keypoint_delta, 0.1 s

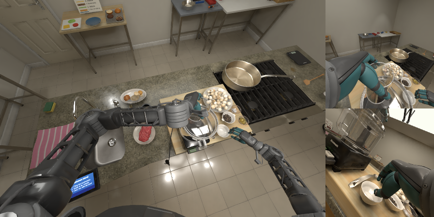R 495 788 155, -36 84 41, -55 -55 63, 26, tips 15 26 124, 21 67 125, 4 68 125, -12 68 122. L 185 473 226, 62 78 -4, -8 1 -100, 89, tips 15 6 125, 21 -100 126, 4 -95 126, -13 -93 122. Base. Camera 1850, 0 91 42, 100 0 0

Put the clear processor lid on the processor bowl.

R500500500502503498497498503t500499500i500500500m500500500r500501500 L500506500501500515499500485t500475503i499518503m500511499r501504500 B500500500
